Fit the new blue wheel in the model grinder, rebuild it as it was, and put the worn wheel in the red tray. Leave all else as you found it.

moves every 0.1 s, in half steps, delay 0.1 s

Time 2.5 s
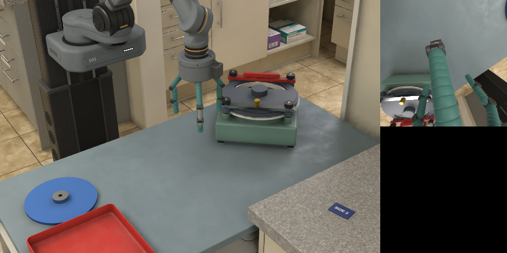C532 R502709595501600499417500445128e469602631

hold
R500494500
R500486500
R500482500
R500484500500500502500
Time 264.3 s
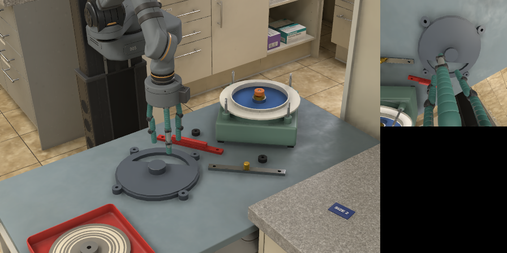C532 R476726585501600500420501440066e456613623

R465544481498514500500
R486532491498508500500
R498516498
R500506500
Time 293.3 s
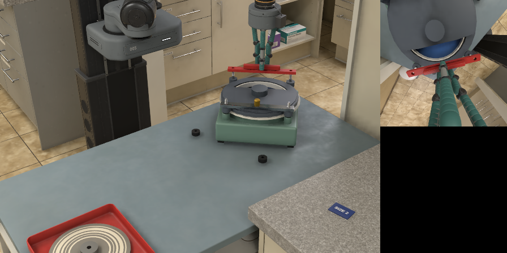C532 R556706672500600500406500465020e504604674

R498522500
R500516500
hold
hold
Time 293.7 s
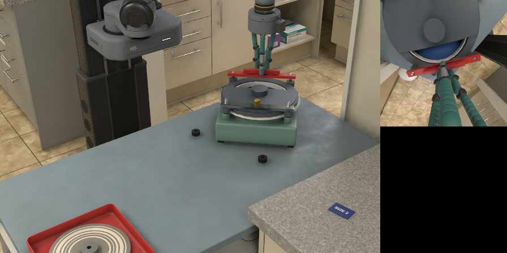C532 R556709672500600500406500465020e505605674

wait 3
R500500498500502500500
R500502498
R500502500500500500500
R500502502500498500500
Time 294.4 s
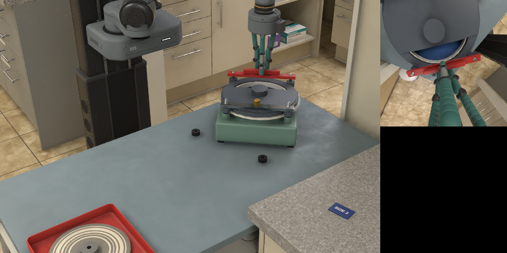C532 R556709672500600500406500466020e505606674

hold
R498500500500502500500
R500500498500500500500
R500500500
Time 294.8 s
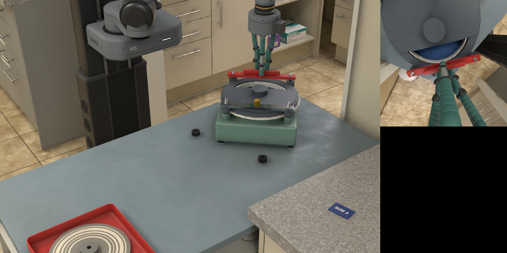C532 R556710672500600500406500466020e505606674

hold
R498502502
R500506500
R500508498
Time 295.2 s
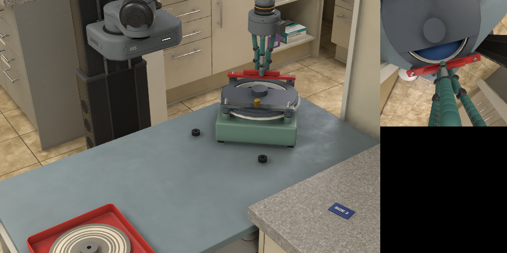C532 R556710672500600500406500465020e505606674

R500510498
R500508500
hold
R500500500
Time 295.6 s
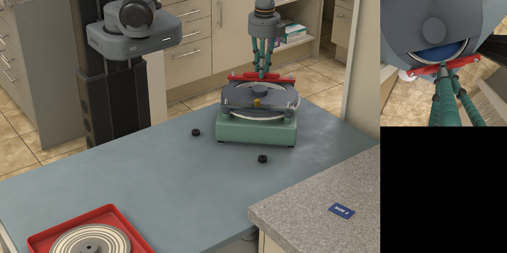C532 R556712672500600500406500465020e506607674

hold
hold
R500502500500500500517
hold
hold
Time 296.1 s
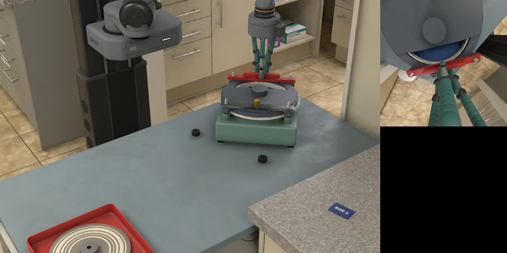C532 R556712672500600500406500465022e506607674

hold
hold
hold
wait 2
R500474502
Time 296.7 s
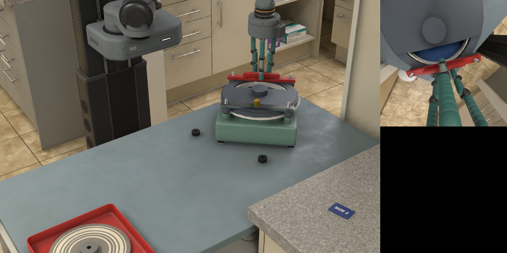C532 R556713672500600500406500465037e506607674

R506450507500494500500
R526442527500464500500
R550452553500430500500
R568474572500414502500
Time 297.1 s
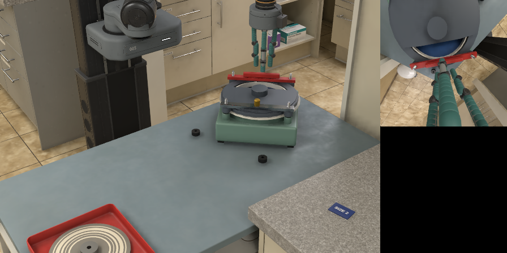C532 R559703676501600500414501449037e507604677

R573504577500410502500
R561544565500410500500
R545578548500412500500
R526600527502412498500
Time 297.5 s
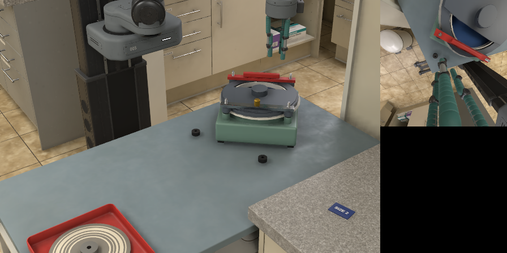C532 R573707691499600500464500407037e520613686

R515608515502410498500
R508604509502410498500
R508594507502416498500
R505570505502438500500
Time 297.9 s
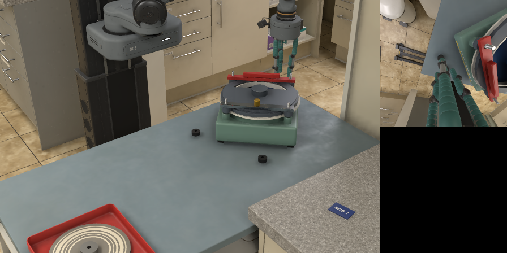C532 R576729694500600500528500404037e528625689

R500546502500462500500
R500522500500482498500
hold
hold
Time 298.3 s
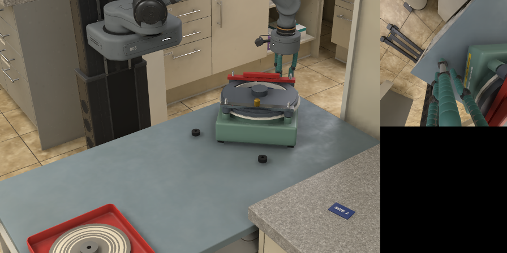C532 R577737695500600500551500414037e530628689

hold
hold
R500514500e500514498
R500528498
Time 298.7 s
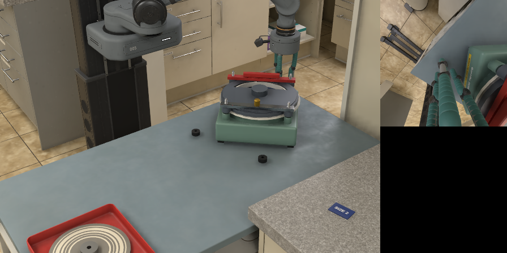C532 R577738695500600500552500414037e530629689

R500532498
R500528500
R500520502
R500512500
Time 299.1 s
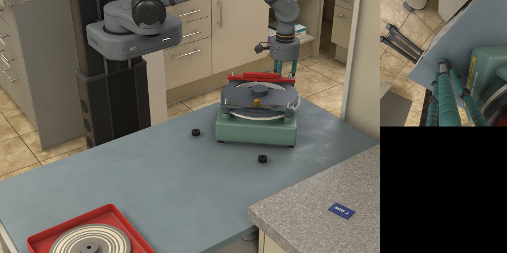C532 R577744694500600500551500414037e531633689

hold
hold
R500500500500500500485
hold
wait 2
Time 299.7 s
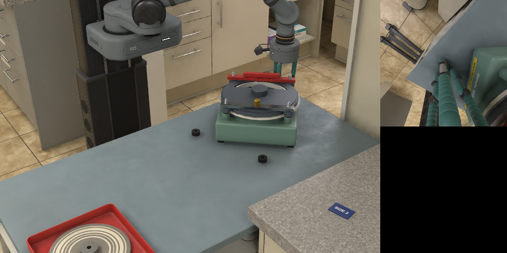C532 R577745694500600500551500414037e532634689

hold
hold
hold
hold
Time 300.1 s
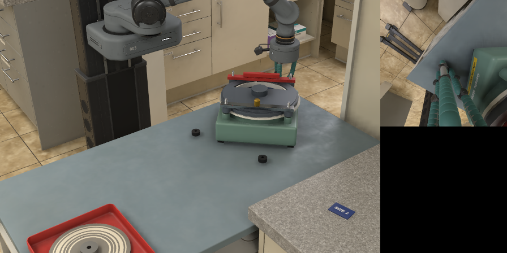C532 R577745694500600500551500414026e532634689

R500498500500500500495
hold
hold
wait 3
R500478500500472500500
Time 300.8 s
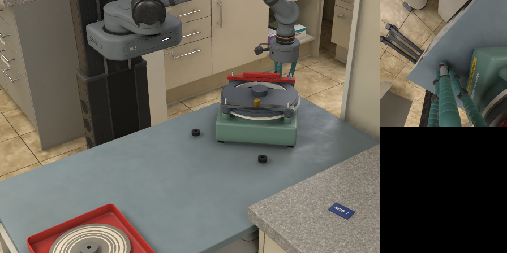C532 R577745694500600500551500414025e531634689

R502450498500444500500
R500422492500432500500
R500406488500432502500
R501396484500432502500
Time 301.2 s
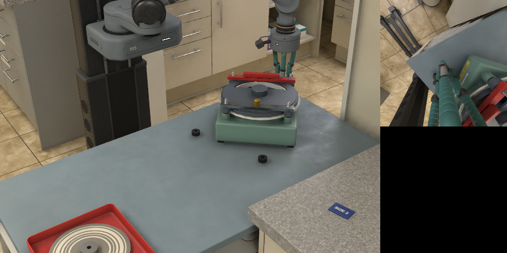C532 R577729693501600500584499446025e527624688

R502396479500432502500
R503396475500432502500
R503400465500432502500
R505414444500432502500
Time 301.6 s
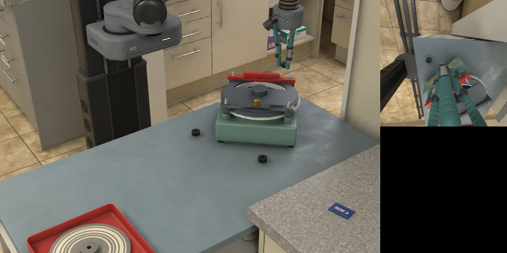C532 R577707687501600500600499494025e522613684

R506432423500432502500
R507452417500432502500
R506468423500434500500
R505492446498450500500
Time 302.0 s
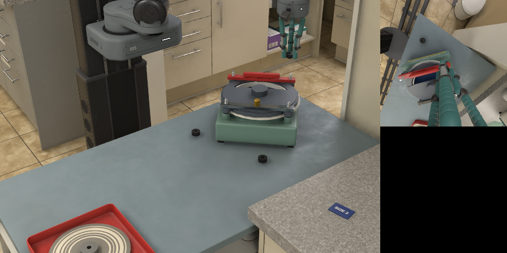C532 R578696671500600501590500543025e521611677

R502510469498470500500
R501514487
hold
hold
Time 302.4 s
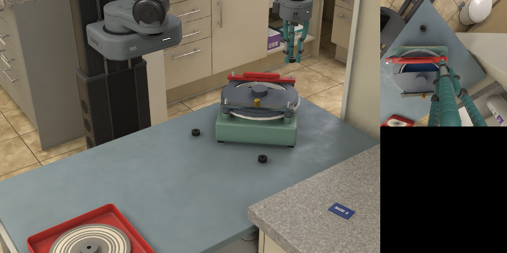C532 R579697667500600500584500554025e522613675

hold
hold
R500518500
R500538500
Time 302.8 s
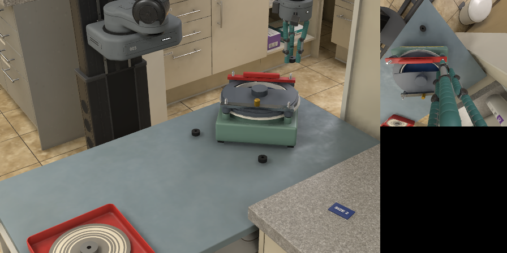C532 R579697667500600500584500554025e522613675

R500548500
R500544500
R500530498
R500516498
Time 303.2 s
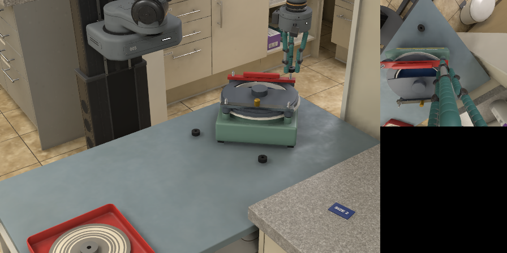C532 R579707667499600500584501554025e523616674

R500510500
R498508502500498500500
R500506500
hold
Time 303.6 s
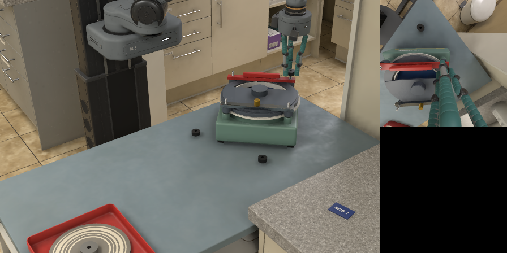C532 R579709667500600500584500555025e523617674

R500500500
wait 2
R500506500
R500514500
R500514500
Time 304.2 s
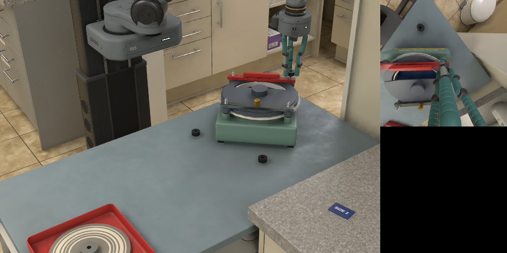C532 R579710667500600500584500555025e524617674

R500508500500508500500
R500504500500550500500
R500504500500596500500e499506496
R500504500500618500500
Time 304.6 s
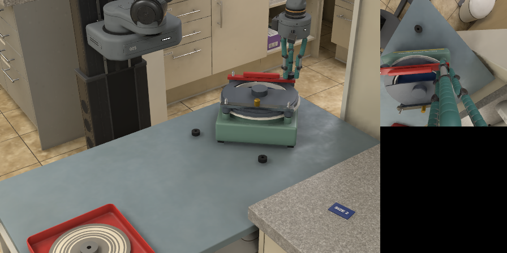C532 R579711667500600500594500533025e524618674

R500502500500622500500
R500502500500622500500
R500502500498622500500
R500502500498620500500
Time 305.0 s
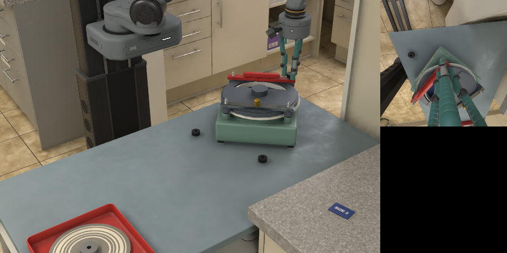C532 R579711667500600500585500447025e524618674

R500502500500620500500
R500502500500622500500
R500502500498622500500
R500502500498620500500
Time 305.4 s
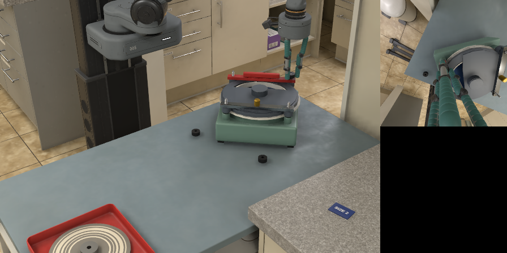C532 R579711667500600500522500403025e524617674

R500502500500620500500e498504498
R500502500500622500500
R498500500500622500500
R498500500498622500500
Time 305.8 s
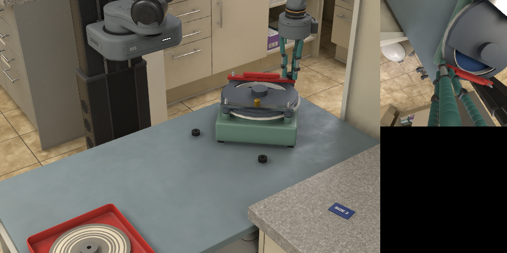C532 R579712667500600500438500422025e524618674

R498500500498620500500
R498500500500620500500
R498500500500622500500
R498500500498622500500
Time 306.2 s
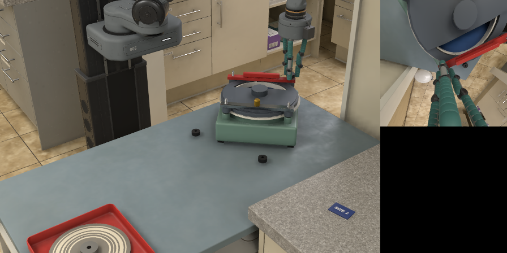C532 R579712667500600500401500511025e524617674

R498500502498620500500
R498500502498620500500e500504500
R498500502500614502510
R498500502500572500508
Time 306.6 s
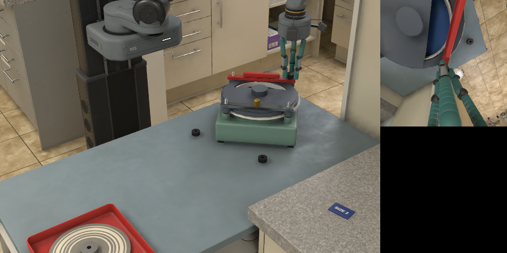C532 R579712667500600500437501578025e524617674

R500500502500526500500
hold
R500500498500492500500
R500500498500450500500
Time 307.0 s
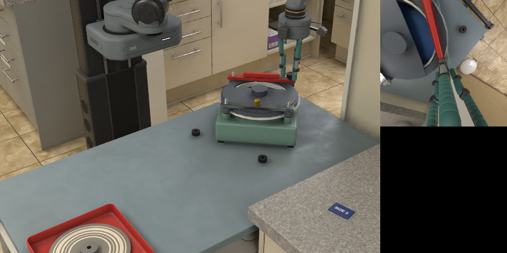C532 R579712667500600500465500594034e524617674

R500498500500404500500
R500500502500382500500
R500500500500380500500
R500500498500380500500
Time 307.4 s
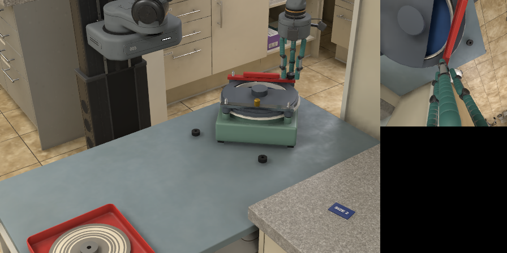C532 R579712667500600500413500550034e524617674

R500500500500378500500
R500500500502378502500
R500500500502380502500
R500500500502380500500
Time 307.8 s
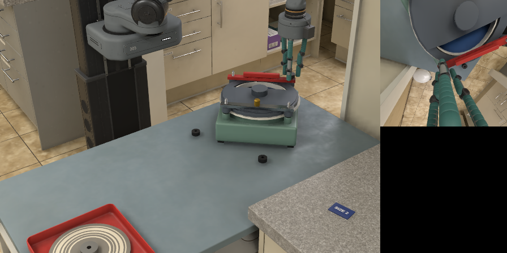C532 R579711667500600500407500463034e524617674

R500500500500380500500
R500500500500380500500
R500500502502378500500
R500500500502378500500
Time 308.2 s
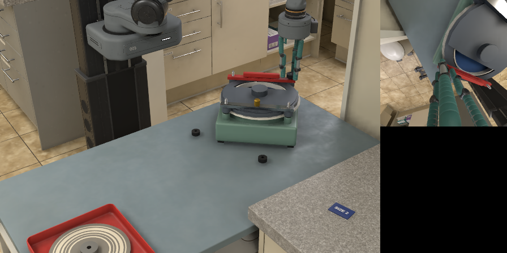C532 R579712667500600500470500404034e524617674

R500500498500380500500
R500500500500380500500
R500500502500380500500
R500500500500380502500
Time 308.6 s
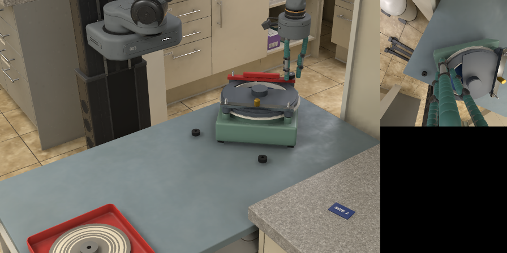C532 R579712667500600500556500417034e524617674

R500500500500378502500
R500500500502378500500
R500500500502380500500e493506495
R500500500500380500500
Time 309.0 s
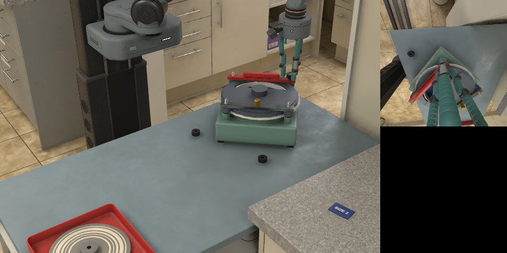C532 R579712667500600500600500493034e524618673

R500500500500388500488
R500500500500428500500
hold
R500500500500496500500
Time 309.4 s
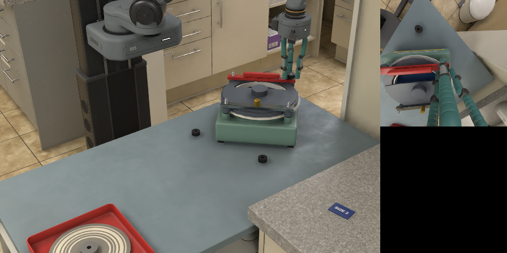C532 R579711667500600500585500553028e524618673

hold
hold
R500500502500508500495
R500500502500550500500
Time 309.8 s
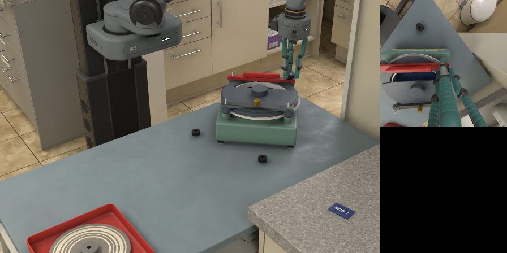C532 R579712667500600500584500555026e524618673

R500500502500596500500
R500500502500616500500
R500500500500620500500
R500500500498622500500
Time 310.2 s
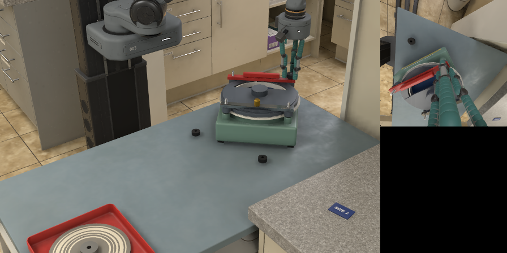C532 R579712667500600500599500489025e524618673

R500500500498622500500
R500500500500620500500
R500500500500620500500
R500500500500622500500e502504498
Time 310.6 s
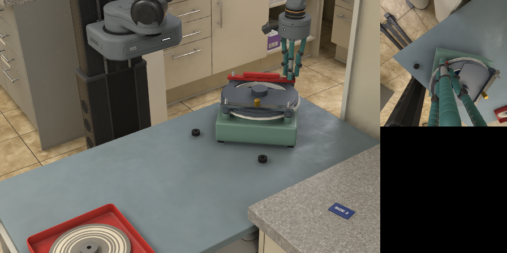C532 R579712667500600500562500422025e524617674

R500500500498622500500
R500500500498620500500
R500500500500620500500
R500500500498620500500
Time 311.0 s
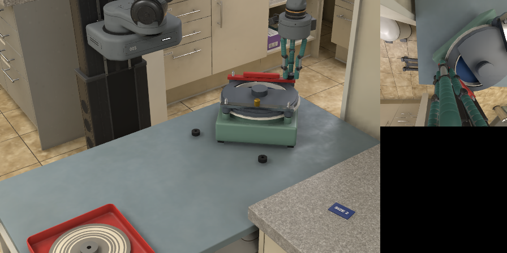C532 R579712667500600500467500406025e524618674

R500500500498622500500
R498500500498622500500
R498500500498622500500
R498500500498620500500e496504499
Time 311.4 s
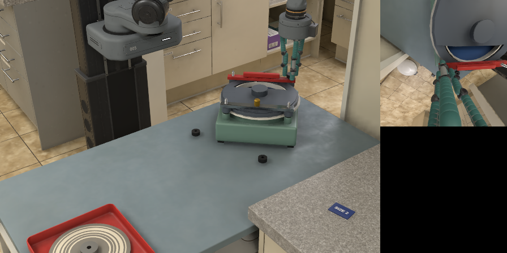C532 R579712667500600500406500467025e525617674

R498500500498620500500
R498500500498620500500
R498500500498622500500
R498500502498622500500
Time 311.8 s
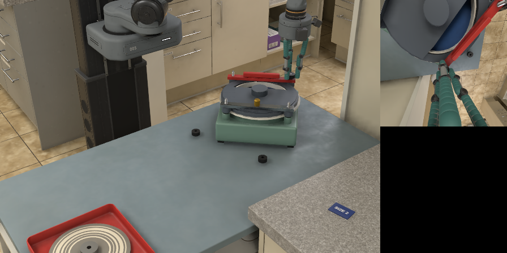C532 R579712667500600500410500543025e524618674

R498500502498612500510
R498500502498570500508
R498500502500526500500
hold
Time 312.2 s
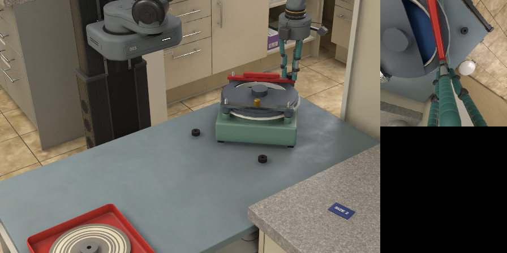C532 R579712667500600500465500594033e524617674

hold
hold
hold
R500500500500450500500
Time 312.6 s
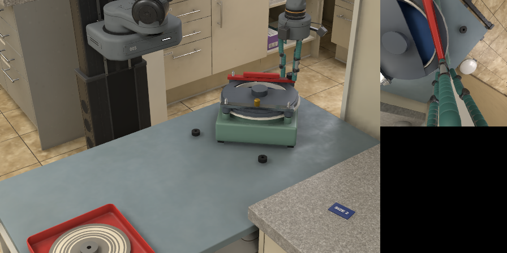C532 R579712667500600500465500594034e524617674

R500500500500400500500
R500500500500380500500
R500500500500380500500
R500500500500380500500
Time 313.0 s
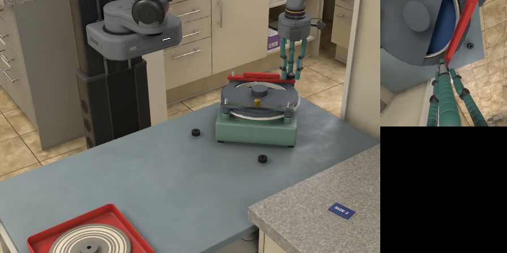C532 R579712667500600500408500540034e524617674

R500500500500380500500
R500500500502380500500
R500500500502378502500
R500500498500378502500
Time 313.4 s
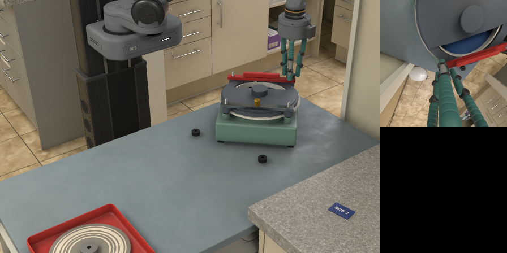C532 R579712667500600500407500464034e524617674

R500500500500380500500
R500500500502380500500
R500500500502380500500
R500500500500380500500
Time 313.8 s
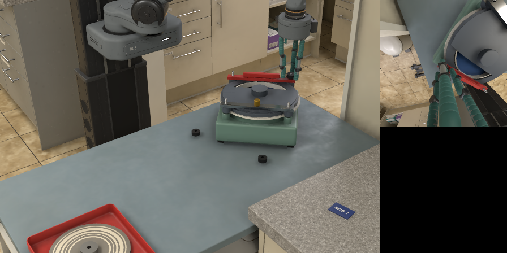C532 R579712667500600500471500404034e524617674

R500500500500378500500
R500500500500378500500
R500500500500380502500
R500500500500380502500
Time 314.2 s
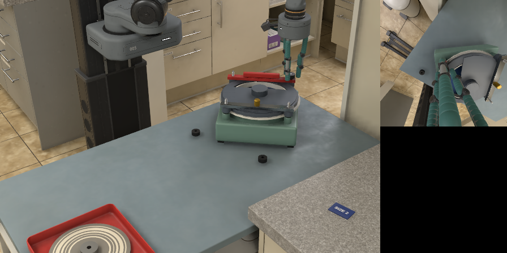C532 R579712667500600500556499417034e524617674

R502500500502380500500e497508495
R500500500502378500500
R498500500500378500500
R500500502500380500500
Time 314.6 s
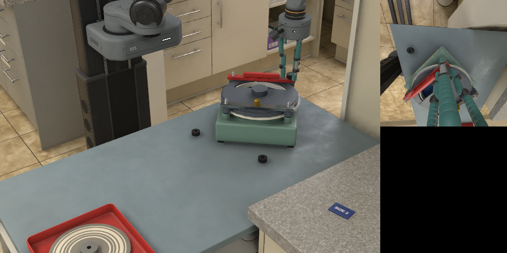C532 R579712667500600500600500504034e524618673

R502500502500388500488
R500500500500428500500
hold
hold
